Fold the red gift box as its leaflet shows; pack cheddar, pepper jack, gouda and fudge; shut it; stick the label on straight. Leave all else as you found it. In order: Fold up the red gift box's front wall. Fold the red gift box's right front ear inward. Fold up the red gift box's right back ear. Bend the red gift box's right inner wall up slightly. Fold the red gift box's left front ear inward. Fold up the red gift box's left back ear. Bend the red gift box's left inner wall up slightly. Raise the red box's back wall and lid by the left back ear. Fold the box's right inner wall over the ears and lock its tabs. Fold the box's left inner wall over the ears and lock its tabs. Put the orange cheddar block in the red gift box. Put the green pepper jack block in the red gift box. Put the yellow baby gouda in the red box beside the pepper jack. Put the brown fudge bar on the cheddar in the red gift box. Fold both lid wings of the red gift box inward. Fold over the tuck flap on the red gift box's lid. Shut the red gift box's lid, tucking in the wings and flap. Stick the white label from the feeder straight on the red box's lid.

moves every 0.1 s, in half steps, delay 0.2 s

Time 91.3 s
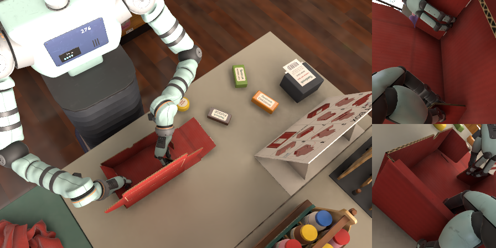C563 R447773323495600497584506554028t513525603i518563605m504567605e368737341 L491767348533592478536509593000t510466603i518459605m503457604e510741446

R496498499511500484500t501511497i499489497m500495499
R496496499511500482500t501511496i499489497m500495499
R498496498511500482500t501512496i499489497m500496499
R498496498509500484500t501513496i500489498m500496500
Rt501513496i500488497m500497500
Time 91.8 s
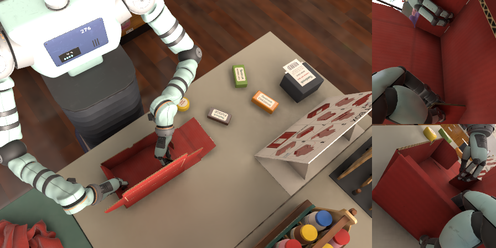C563 R446773322509599506584489554015t513530602i517556604m504559604e364739344 L491767348533592478536509593000t510466603i518459605m504457604e510741446

Rt501515495i500487496m500496499
R501496504497500507500t502517494i500485495m500495499
R503496504492500514500t502518493i499484495m500494499e511496494
R505494503489500516500t502519492i499483494m500494498
R505494503489500516500t502521491i499483494m500494498
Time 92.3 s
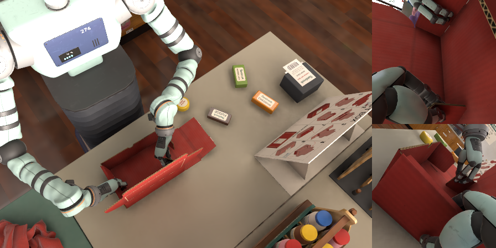C563 R446773322511599507584487553013t513531603i518556605m504557604e364740345 L491767347533592478536509593000t510466603i518459605m504457604e510741446

R503496504494500511500t502523490i500483494m500494498
Rt503524489i500485494
Rt502523489i499487494m500497499
Rt502524488i499485494m500496499
Ri499484494m500495499
Rt503526486i500483493
Rt503527485i499482492m500493498 Lt505471485i497522488m500509495
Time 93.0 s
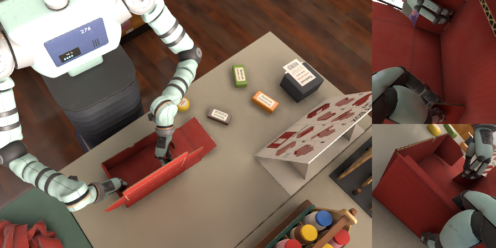C563 R446773322501600501584498554004t513534603i517550603m503552603e366738343 L491767347533592478536509593000t510467603i518458605m504457604e510741446

Rt502525488i498484493m500494498 Lt501489496i499508497m500503498
R500496502t501521491i496487495m500496499 L498500500t500501500i500499500m501500500
Rt500518493i498489496m501498499 Lt500501500i500499500m501499500
Rt500515494i498490496 L500496502t501501500i500498500m500498500
Rt500514495i499491497 L500486502t501501499i500494501m500497500
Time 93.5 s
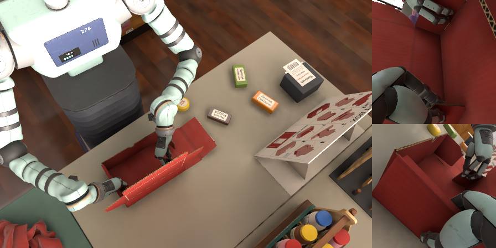C563 R446773322501600501584498554004t514534603i519549604m503551603e366738343 L491767347533592478536509593000t509468604i518458606m503456604e510741446

Rt500512495i499492497m500498499 L498476502t502504500i500491500m500494501
Rt500511495 L498462500t503510500i501482499m500488501
Ri500493497m500498499 L494450499502498502500t503512500i500483499m500488501
Rt501510496 L477450496505494505500t502508500i500489499
L454454492508490509500t501503500
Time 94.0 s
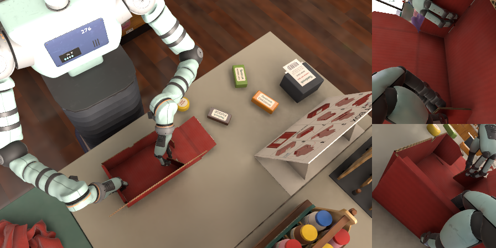C563 R447773322501600501584498554005t513534604i517550605m504552604e366738343 L491762347533592478536509593011t510474604i518452606m504450605e511740445

Rt501509497i500493498 L429460489512486512500t501499500i500501500
Rt500509497 L412464484517482515500
L401472482520478519500
L397480483520478521500e444486421
L395488485518478519500e471464422
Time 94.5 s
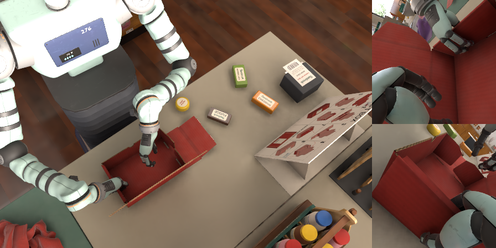C563 R447773322501600501584498554005t513533604i518550605m504552603e366738343 L476751345525596491525502597027t513481604i518441605m504441605e502741430

L399496484518478519500e478454427
L408502485518480519500e483452434
L419506489515482517500e491452443
L446514494510486512500e501462461
L471518497506492509500e506476480
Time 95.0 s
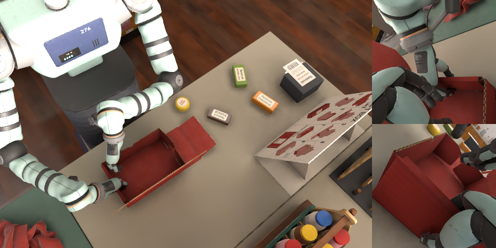C563 R446773322501600501584498554006t513533604i518550605m504552603e366738343 L448750340507599512506487599026t513480604i518442605m504441605e492732409

L490516502e506492497
L498512502e503502504
L501512504
L501512504
L500512502
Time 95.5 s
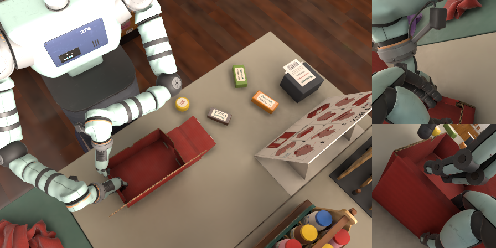C563 R446773322501600501584498554005t513533604i518550605m504552603e366738343 L439754339500598518500482598026t513480604i518442605m504441605e492727403

Rm500497499 L501516504
L501518504i500498501
L501522506i500497502
Li501495502
L501520508i501494503
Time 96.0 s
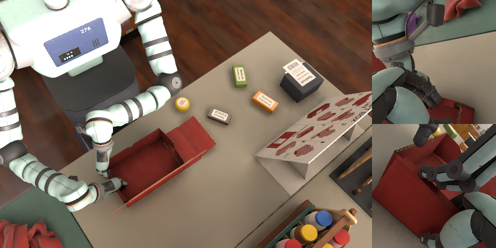C563 R446773322501600501584498554006t513533604i518550605m504552604e366738343 L439756339500599517500483599025t513480604i517445604m504442605e492727404

Li501492503
Lm500498500
Rt501509497i499493498m500496498 Li501490504m499498501
Li502489504
Li502488503m500498501
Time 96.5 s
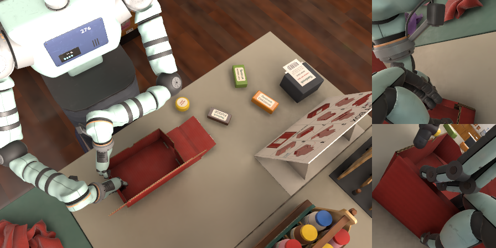C563 R446773322501600501584498554005t513533604i518551605m504552604e366738343 L439757338500599516500484599024t513480604i517446604m504442605e492728404

Li502487502
R500494502 Li502486502m500500499
Li502486503
R500494502 Li502485503
Li502484502
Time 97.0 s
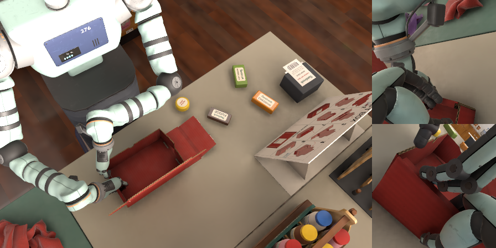C563 R446773323501600501584498554006t513533604i517550605m504552603e366738343 L439756339499599516500484599025t513480604i517445604m503441605e492728404

Li502483502
Li503482502
R500494502t501505498i500497499m500498499 L510506512504500501500t500506500i503476501m500494500
R500490502t500501500i500501500m500501500 L526478521503498504500t500511500i503468499m500489500e538484505
R500484502t500499500 L551462531501492506500t500516500i502462495m500484500e566474514
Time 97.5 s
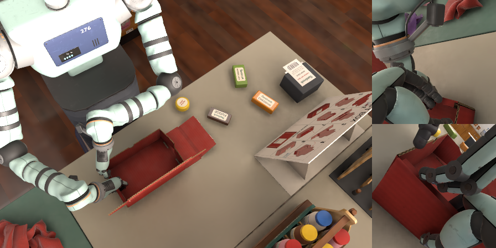C563 R446773323501600501584498554006t512533604i517550605m504551603e366738343 L439756339499599516500484599026t513480604i518443605m503441605e492728404

R500478502t500498500i500502500m500502500 L571464544498490511500t500518500i500476494m500482500e575486541
R501472504t500498500i500502500m500502500 L586472555496490513500t500519499i498493499m501482500e576504567
R501464506t500497500i500503500m500503500 L591478560497488515500t500516499i497502502m501485500
R505452505t500489500i500508500m500509501 L593482560497488515500i498506503
R511432502498498502500t500483500i500513500m500515501 L592484558496488513500m500495500
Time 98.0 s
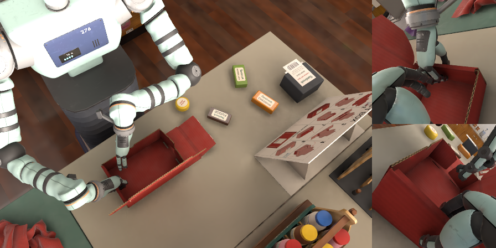C563 R447768323501600501584498554011t512530604i517553605m504554603e365737341 L456749349489599513494486599079t513503604i519405602m503417605e508726414

R525426512498496502500t501483500i500513500m500515501 L594484556496488513500
R544438526m500509501 L594484558497488515500e546494605
R556468538500498500500m500502501 L593484560497486515500e537490609
R561508545t500498500 L593484560496486513500e531482608
R550544537m500498500 L590486558496488513500e520480606
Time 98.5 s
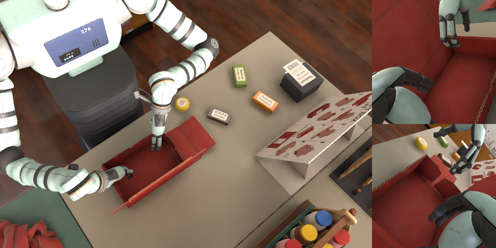C563 R454752326500600500583500555044t513512604i517567605m504570605e369730334 L481745365474596507484489598081t513510603i518411604m504410605e525726441

R526576521 L588492557494488513500e509482604
R508584509 L585504553496488513500e500486598
R496572503 L583520552496490513500e488494588
R494552499 L581534552496490511500e478502579
R496536501 L581542552496490511500e472506568
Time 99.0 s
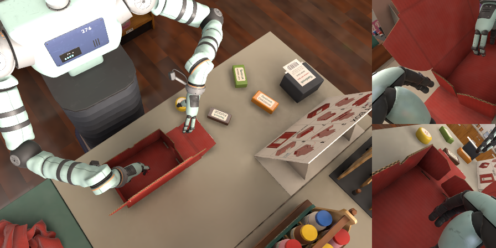C563 R463768333500600501583500556045t513511604i517568605m504568605e379736341 L506744380461592498474490596081t513510603i518411604m504410605e529721471

R496524501 L579544552496490511500e472508554
R498514500 L574546549498490509500e473510540
R496512499 L558550540498492509500e476516523
R496512499 L537554524499494506500e479524508
L518554507500496502500e481528497
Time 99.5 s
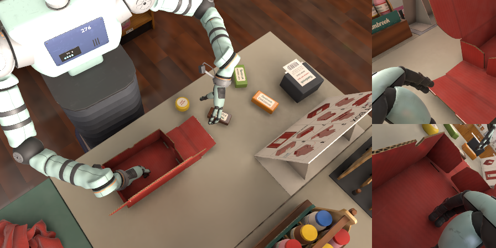C563 R463775333500600500583500556045t513510604i517567605m504568605e379739345 L527756394451587491466491594081t513510603i518411604m504410605e522722489

L499554496e480530492
Rm500501501 L489546494
Ri500501501 L489532494
L493516495
L495504497
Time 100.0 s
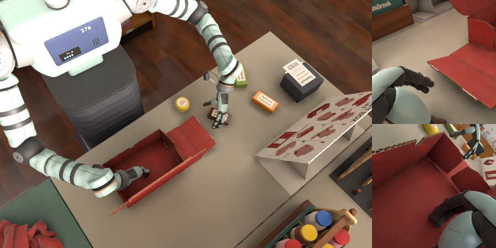C563 R463775333500600500583500556045t513510604i518567605m504568605e379739345 L530770395450586489464491593081t513510603i518411604m504410605e516729489

Ri501502500
Rt500501501
hold
Rm499502500
Rt500501500
hold
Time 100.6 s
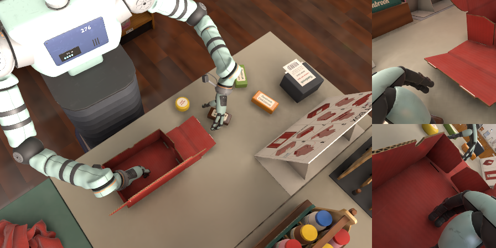C563 R463775333500600500583500556045t513510605i518568605m504568605e379739345 L529772395450586489464491593081t513510603i518411604m504410605e515731488

Ri500501500m499501501
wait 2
R496514501i499501500m500501501 L460502473491504504500
R496516499t499501500 L425508449478508504500
R496518499 L429506448475512497500
L448500461475516486500e462538483
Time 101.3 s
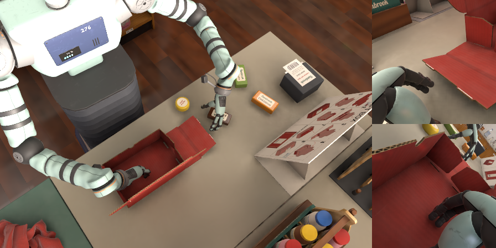C563 R463775333500600500583500556045t513510605i518568605m503568605e379739345 L526772392449585487465493594081t513510603i518411604m504410605e514732487

Rt499502500 L469488475476516480500e468526494
L487476486476516478500e478514504
L494472489474516479500
L494472489474518480500
L491470485474520480500
